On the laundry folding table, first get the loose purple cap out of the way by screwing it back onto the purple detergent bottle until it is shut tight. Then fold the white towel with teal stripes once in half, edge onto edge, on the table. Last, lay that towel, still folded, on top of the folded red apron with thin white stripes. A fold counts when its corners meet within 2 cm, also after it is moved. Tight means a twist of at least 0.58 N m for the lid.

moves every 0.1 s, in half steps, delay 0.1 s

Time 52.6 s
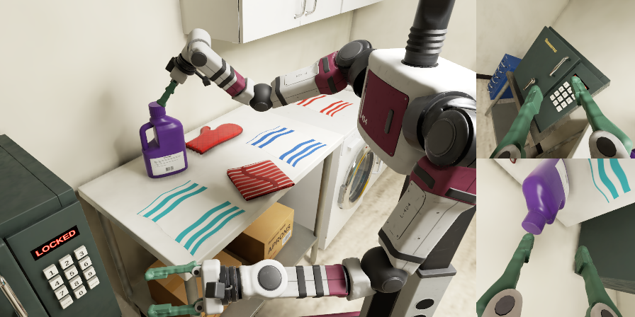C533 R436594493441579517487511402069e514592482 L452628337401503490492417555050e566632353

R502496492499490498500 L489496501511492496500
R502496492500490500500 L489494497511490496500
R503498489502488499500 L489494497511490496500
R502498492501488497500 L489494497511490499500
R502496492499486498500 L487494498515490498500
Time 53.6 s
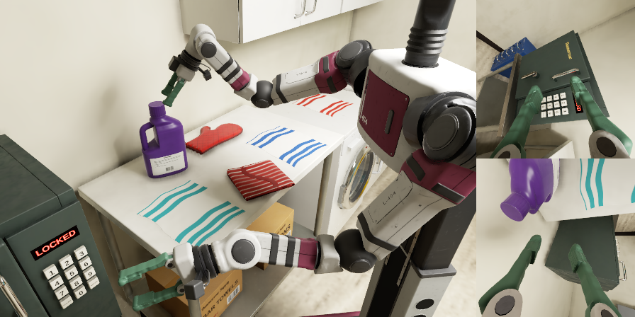C533 R439592484441581495528514405050e515591487 L443626337406522474475403506050e552627360

R517492461504450503500 L474496531561480486500
R520490461504450503500 L478494538561480482500
R524488461505450504500 L480492546562480479500
R524490461504450507500 L487490553561480477500
R524490461504452507500 L494490559559480474500
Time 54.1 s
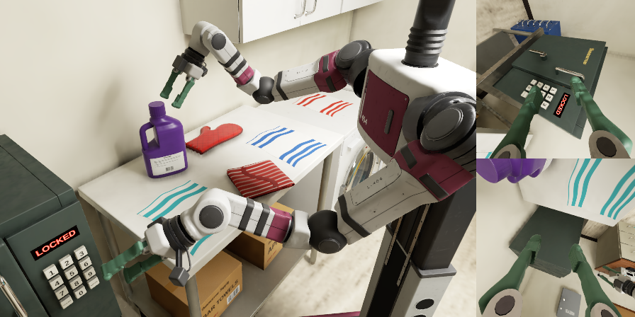C533 R444590473447580472568520429050e517590492 L435624347417551477468422446050e538616364

R525488463506452506500 L502488565556480469500
R526486465507454508500 L511486569554480465500
R525488467505458509500 L522484572549478461500
R524488473505462509500 L533484575547476457500
R517490481506472506500 L542482579541472454500
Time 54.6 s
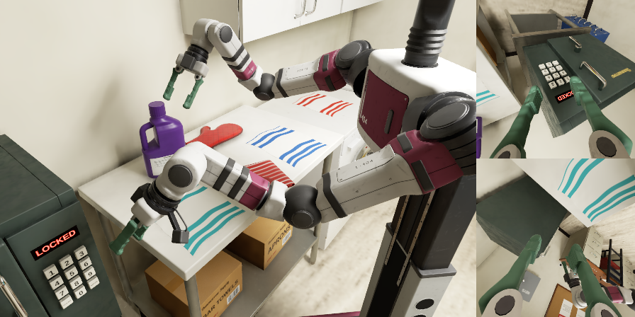C533 R451587464456579456588528463050e518588495 L436622363436577495467466412050e525602367

R512494489504482503500 L552480583533470449500
L557478589524468450500
L559476593515466453500
L556472592503466461500
L549472583494470473500
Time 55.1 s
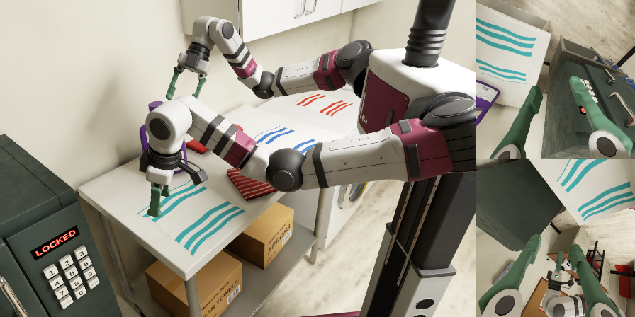C533 R454585460462579451593533481050e518587495 L451615389478597509493508401050e519585377

R502498499 L536478560491478484500
L522484536493486492500
L511492515496494497500
L501498502
R499500498
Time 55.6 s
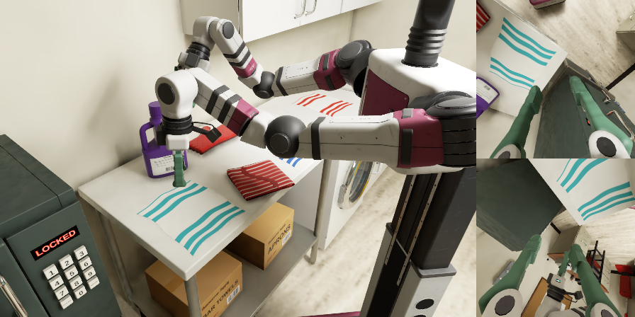C533 R454585460462579451592533481050e517587495 L459610404491600501513502401050e519576387

hold
hold
hold
R500502500
R498502501
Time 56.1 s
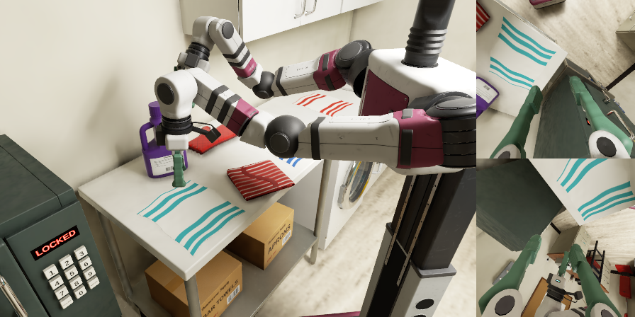C533 R454585460462579451593533481050e517587495 L459610403491600501512502401050e519575387

R497502502 L501500497
hold
hold
R500500500
hold
L500500500
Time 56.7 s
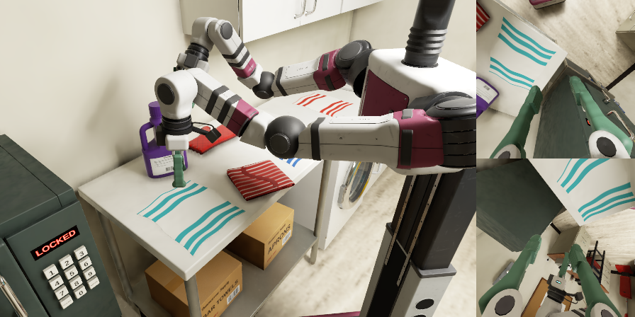C533 R453586461462579451593533481050e517587495 L459610403491600501512502401050e519576387

R501506497e500508500 L500506500e500508500
R501518497e500518500 L500516500e500518500
R500526500e501526502 L500526500e500528500
R498534501e501534502 L500534500e500534500
R500542500e503542501 L500542500e500542500
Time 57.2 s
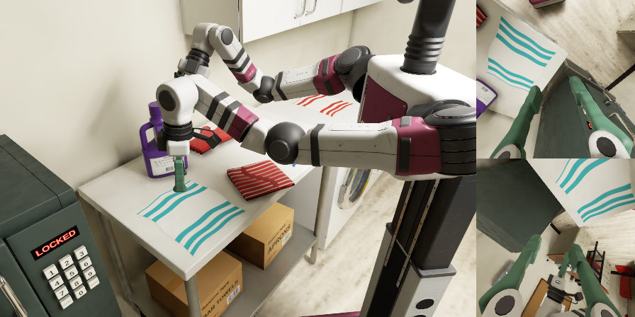C533 R453590460462579451592533481050e517591495 L459614403491600501512502401050e519579387

R500550500e503548501 L500550500e502548499
R500550500e503548501 L500552500e502548499
R500546500e503546501 L500548500e500546500
R502542499e500544500 L500542500e500544500
R502544499e500546500 L502544499e500544500
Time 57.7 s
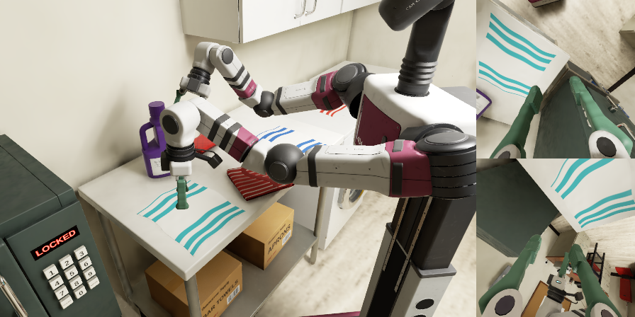C533 R453604460462579451592533481050e518603495 L459628403491600501512502401050e520592387

R500544500e500544500 L502544499e500544500
R500542500e500544500 L500542500e500544500
R500542500e500544500 L500542500e500544500
R500542500e500544500 L500542500e500544500
R502542499e500544500 L500542500e500544500
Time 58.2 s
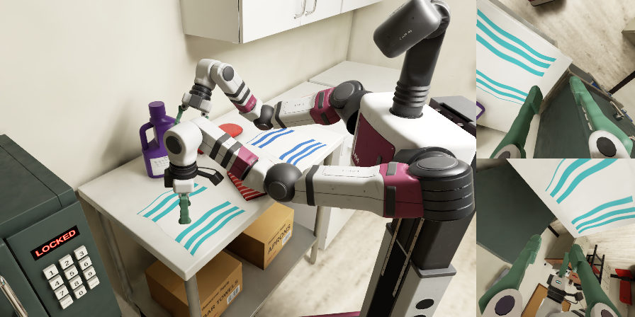C533 R453616461462579451592533481050e518616495 L459640403491600501512502401050e520604387

R502544499e500544500 L500542500e500544500
R500542500e500544500 L502542499e500544500
R500544500e500544500 L502544499e500546500
R500546500e502546499 L500546500e500546500
R500546500e502546499 L500546500e500544500
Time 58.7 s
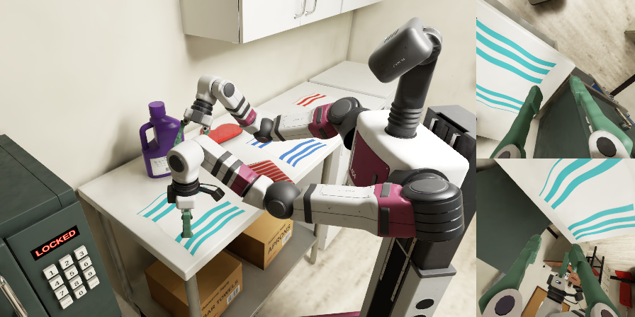C533 R453627460462579451593533481050e518628495 L459651403491600501512502401050e520616387

R500540500e500540500 L500540500e500542500
R502538499e500540500 L500540500e500542500
R502540499e500542500 L500540500e500542500
R500542500e500542500 L500542500e500544500
R500536500e498540501 L500536500e500542500
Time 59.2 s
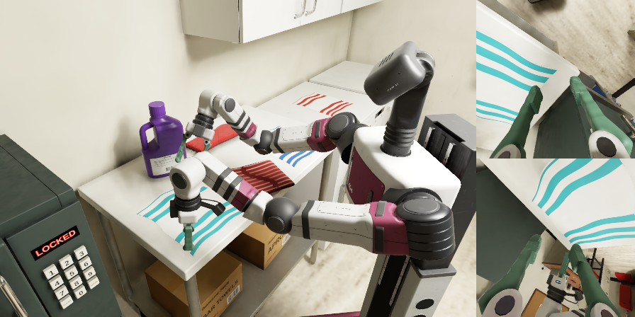C533 R453640460462579451593533481050e518640495 L459664403491600501512502401050e520628387

R500528500e498532501 L500528500e499534498
R500518500e498520501 L502518499e500522500
R502508499 L502508499
R502502499
hold
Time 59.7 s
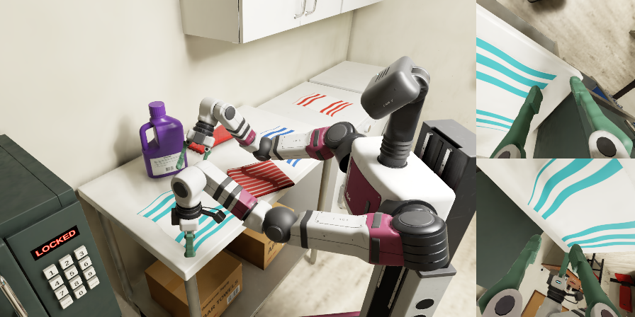C533 R453646460462579451593533481050e517647495 L459670403491600501512502401050e519635387

hold
L499510503500498500500
L498518505500494500500
L497526506498492501500
L498530508498494501500
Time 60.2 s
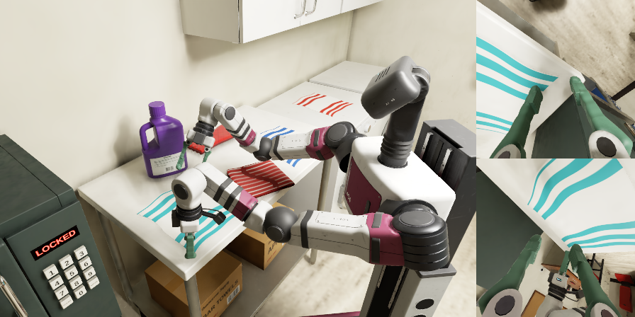C533 R453646460462579451593533481050e518647495 L459672404491600501514502401050e520636388

L498526505500496500500
L498520501
L500516500
L500512500
hold
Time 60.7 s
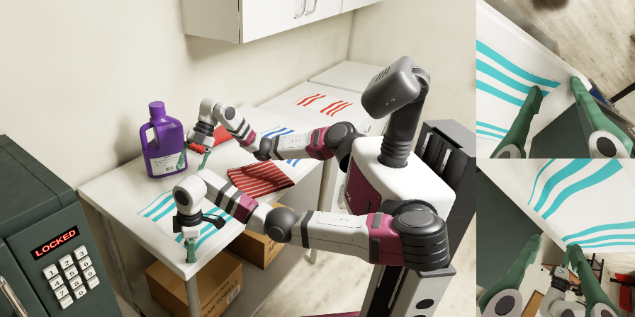C533 R453646460462579451593533481050e518647495 L458678405491600500518502402050e521637389

hold
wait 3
L500508500500500500460
L500508500500500500460
L501508502499500498460
hold
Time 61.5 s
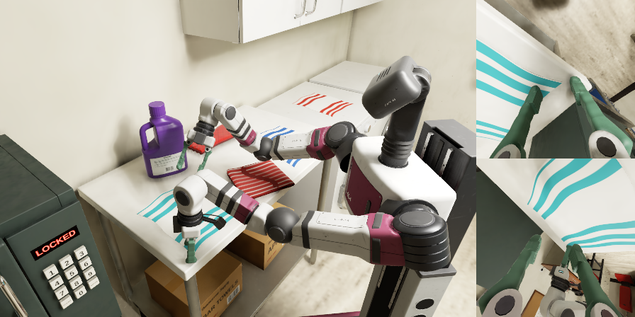C533 R454646460462579451592533481050e518647495 L458678405490600500518502402050e521637389

hold
L500508500500500500460
L501508497499500498462
hold
hold
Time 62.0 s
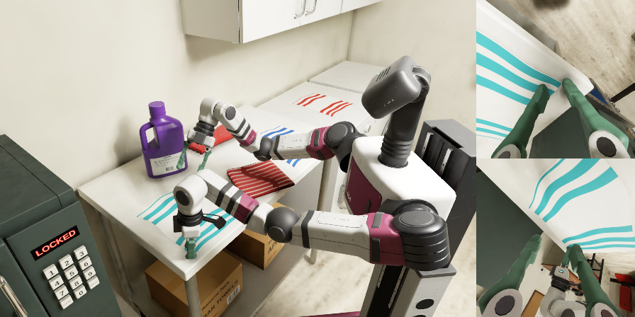C533 R454646461462579451592533481050e518647495 L458678406490600501518502402025e521637389

L499504498
hold
hold
hold
hold
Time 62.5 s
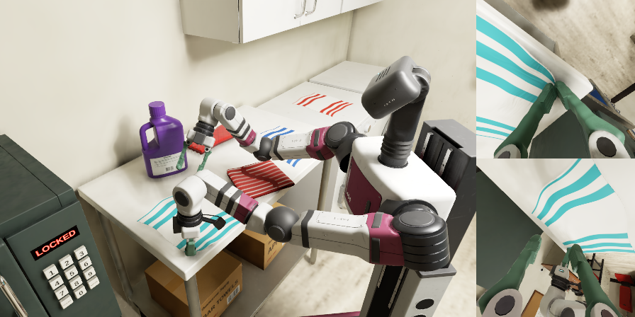C533 R453646460462579451593533481050e518647495 L458679405491600500518502402000e521637389

L500502500
hold
hold
L501504502
hold
L499504503
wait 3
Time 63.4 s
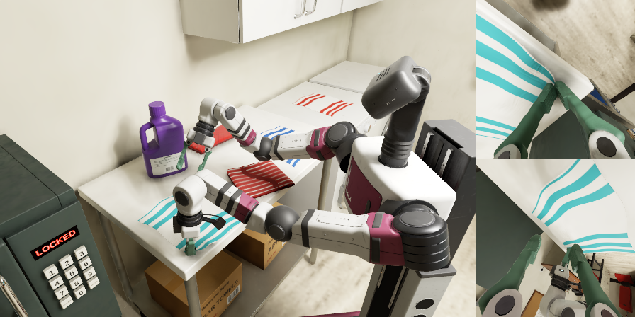C533 R454646460462579451592533481050e518647495 L458679406491600500518502402000e521636389

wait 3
L500502500501500502500
L500498500504500503500
L502492499510500501500
L501482497514498501500
L503478496516498505500
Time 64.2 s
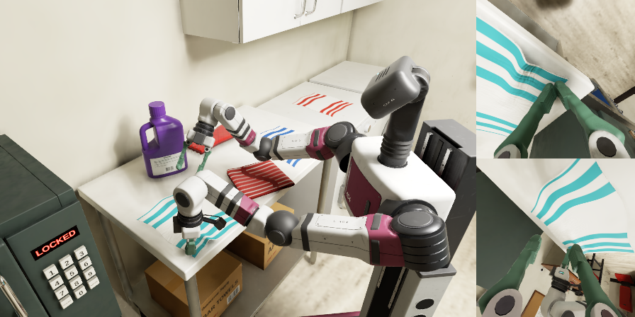C533 R453646461462579451593533481050e518647495 L458678406490599505518507402000e521639388

L503480496519500505500
L501486497524500505500
L499490498528498505500
L501494497530498504500
L502494499531498506500
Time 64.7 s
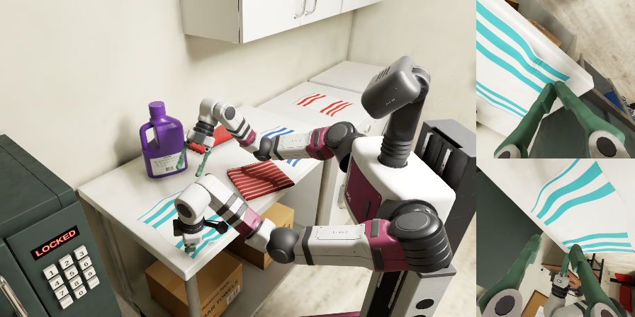C533 R453646460462579451593533481050e518647495 L459673405485595527518529406000e521647382

L502494499526498506500
L500496500521500504500
L500498500513500502500
hold
hold
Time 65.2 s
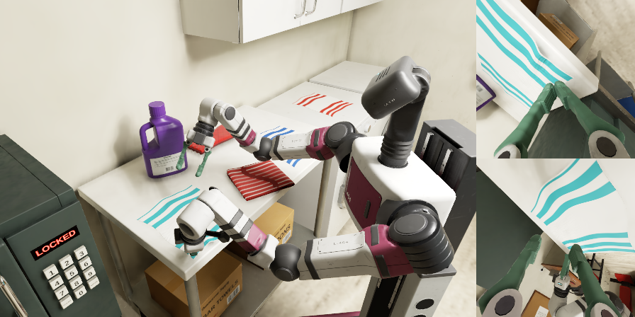C533 R453646460462579451593533481050e518647495 L459672405481588544518547414000e523654375

hold
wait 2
L496500500
L492502502
hold
hold
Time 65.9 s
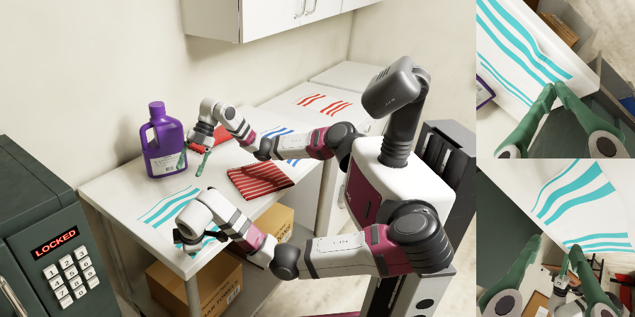C533 R453646460462579451593533481050e518647495 L458673405481588544518547414000e522654375

hold
L502500499492502498540
L503500498484502495540
L505498497474504494540
L506498494466504492540
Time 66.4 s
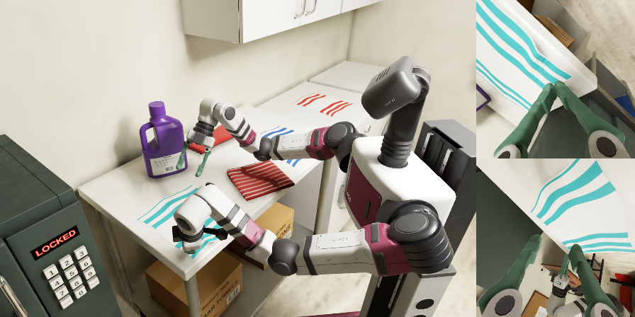C533 R453646460462579451593533481050e518647495 L458673405483592536518539410000e521651377

L506500494463504491540
L503502494463504491540
L502502492468506493534
L503504494474504494500
L503508496485502497500
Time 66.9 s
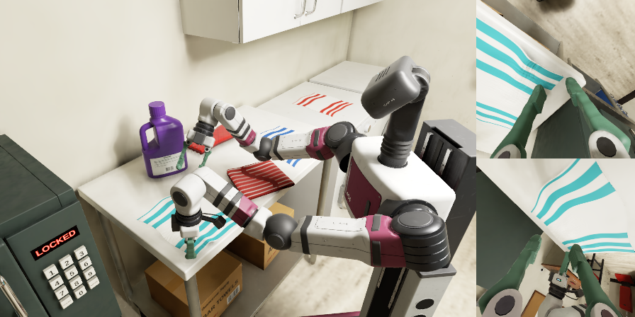C533 R453646461462579451592533481050e518647495 L459673403492599508515509402036e520639385

L501510497493500499500
L500512500
L500514500500500500500
L500516500
L500516500
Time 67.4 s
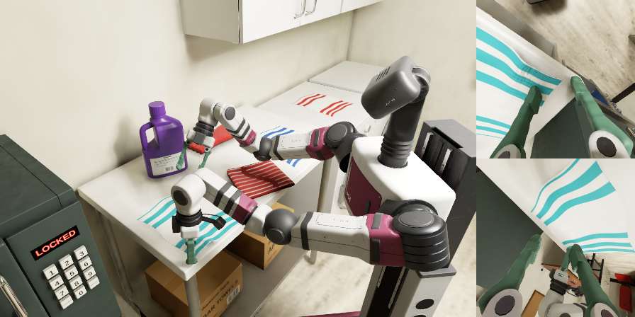C533 R453646460462579451593533481050e518647495 L459676403493600500515501401052e520637387

L500512500
L500508500
hold
hold
hold
hold
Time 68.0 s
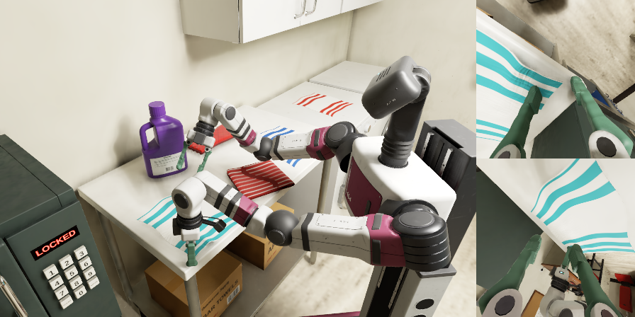C533 R454646460462579451592533481050e518647495 L459678403493600501515502401052e520638387

hold
L500506500499500498492
hold
hold
hold
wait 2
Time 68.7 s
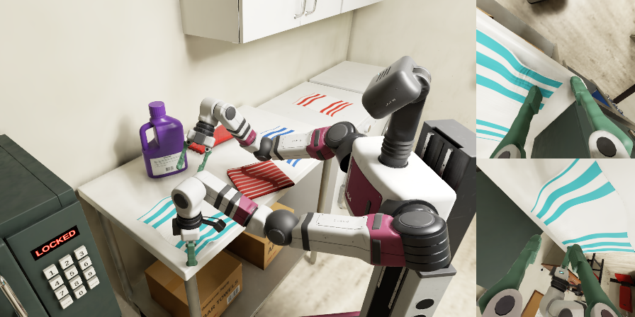C533 R454646460462579451592533481050e518647495 L459678403493600501515502401051e520638387

hold
hold
L500506500500500500492
L499506503
L500506504499500498488
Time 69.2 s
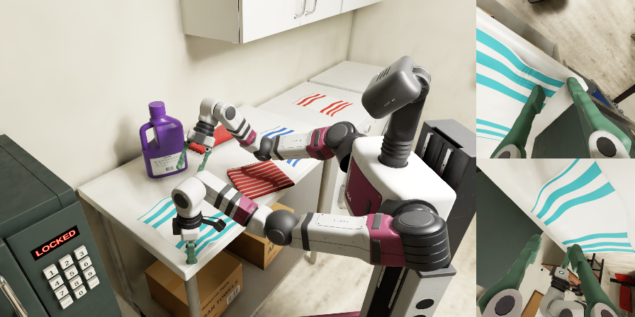C533 R454646460462579451592533481050e518647495 L459678403493600501514502401037e520638387

L499506507
L499506507500500500490
L499506507
L499506507500500500490
L499506507
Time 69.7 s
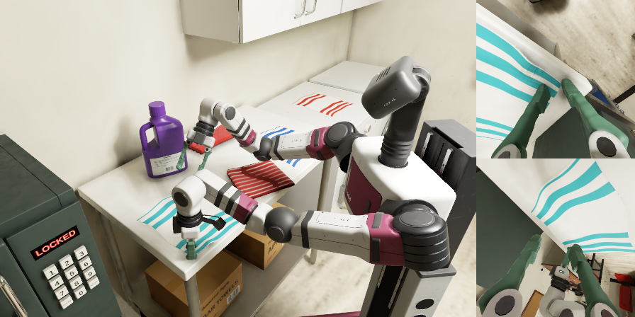C533 R454646460462579451592533481050e518647495 L459678405493600501514502401021e520637388

L499506507502500499491
L499506507502500499493
L498504508503500501495
L499504510505500502500
L498504508505500502500
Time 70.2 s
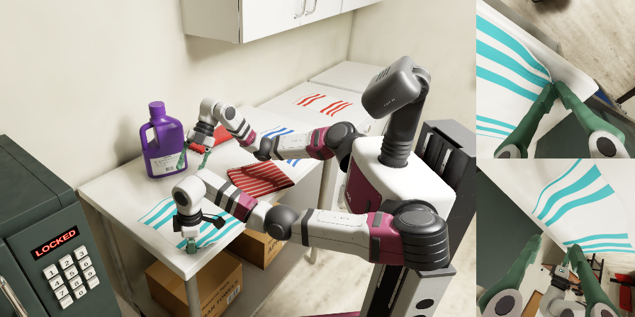C533 R453646460462579451593533481050e518647495 L459679408493600503514504401000e520635389

hold
L499504503502500499500
hold
L500502500
hold
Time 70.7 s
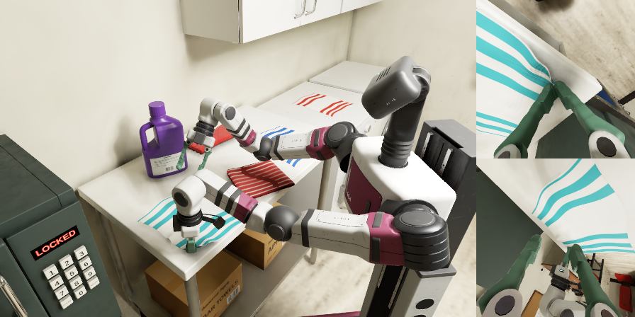C533 R454646460462579451592533481050e518647495 L458679408492600506514507401000e520636389

hold
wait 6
L500498500
L500492500500498500530
L501484497
L502478495497500499500
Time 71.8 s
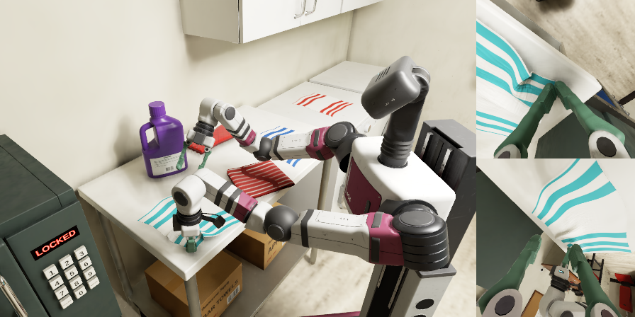C533 R453646460462579451593533481050e518647495 L459678408493600506515507401000e520636389

L501476490493500499500
L504478486490500499500
L504484486
L501488490495500498500
hold
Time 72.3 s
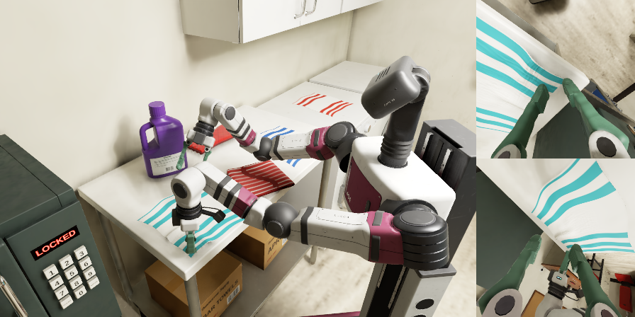C533 R453646460462579451593533481050e518647495 L459672406493600500515501401030e520633389

hold
hold
L498506501501502502500
L495512503501504502500
L493518504500504500500
L493520504501504502500
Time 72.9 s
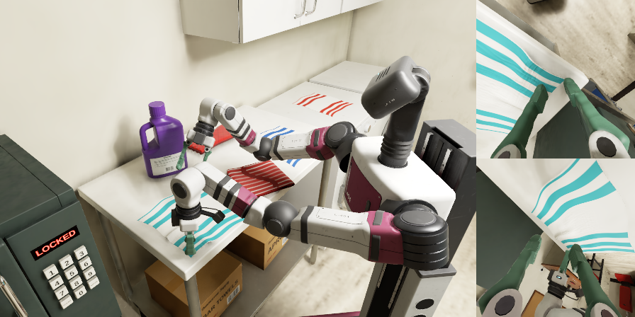C533 R453646460462579451593533481050e518647495 L459673405493600499513500401030e520632389

L495520503501504502500
L498518501
L499512498
L500510500
hold
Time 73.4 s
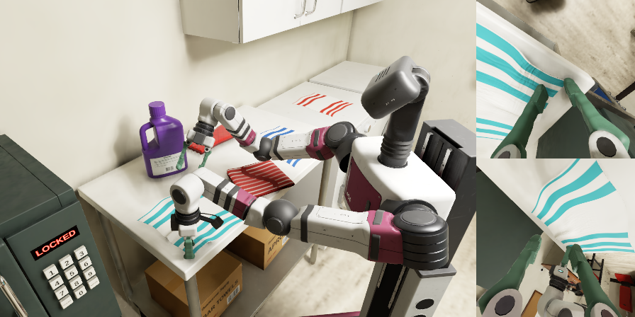C533 R453646460462579451593533481050e518647495 L457678406493600500511501401030e520632390

hold
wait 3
L499508498500500500490
L499510498500500500490
L500510500500500500490
L500512500
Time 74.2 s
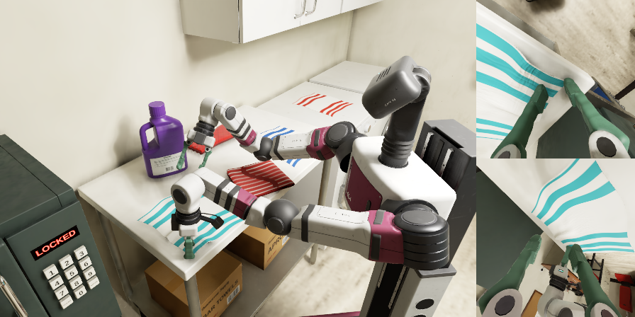C533 R454646460462579451592533481050e518647495 L457678406492600499511500401030e520632390

hold
L500514500501500497490
L500512500501500497490
L499512498502500499492
L499512498500500500494
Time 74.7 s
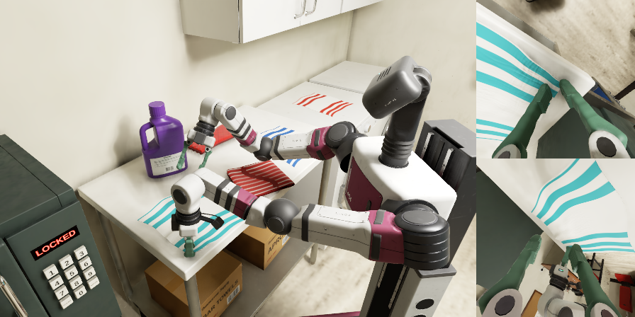C533 R454646460462579451592533481050e518647495 L458678406492600499511500401013e520631390

hold
L500510500500500500495
hold
hold
hold
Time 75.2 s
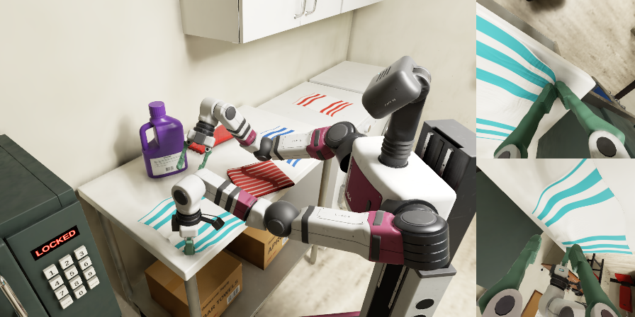C533 R454646460462579451592533481050e518647495 L458679406491600499511500401000e520633390

hold
L499508498
L499504498
L499500498
L499492498
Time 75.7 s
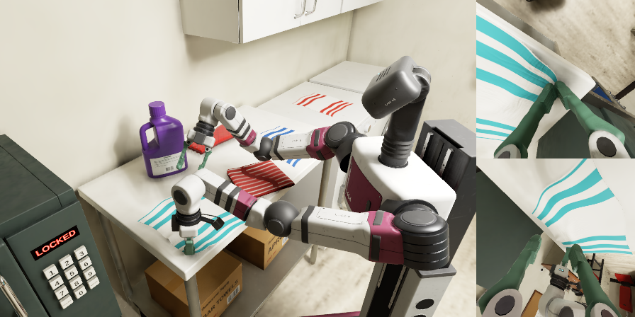C533 R454646460462579451592533481050e518647495 L457679406492600499511500401000e520633390

L502486499
L503482498
L502482499
L502484499
L502490499
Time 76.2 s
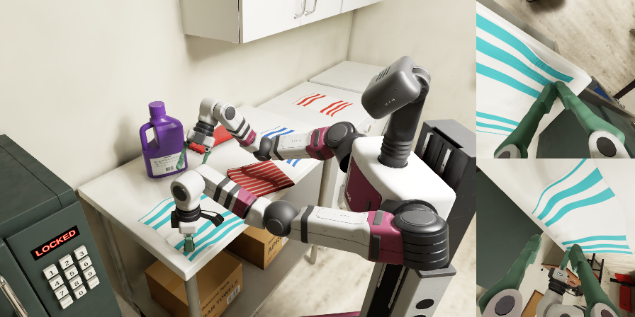C533 R453646460462579451593533481050e518647495 L458675406492600499511500401000e520632389

L500496500
L500498500
hold
hold
L498500501506498499500
L497502504513494499500
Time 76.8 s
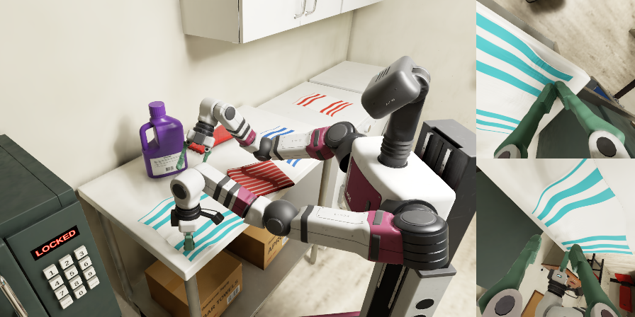C533 R453646460462579451593533481050e518647495 L458674406492600499511500401000e520632389

L497504506522492502500
L494504510527490503500
L494502510531488501500
L494502510532488500500
L493504513533488502500
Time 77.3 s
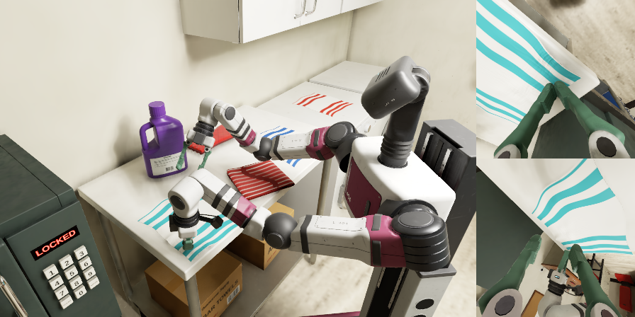C533 R453646460462579451593533481050e518647495 L456674408490598519519521404000e519639384

L492504511531488503500
L494506510526490501500
L497510506519492501500
L497512504512496500500
L498514501
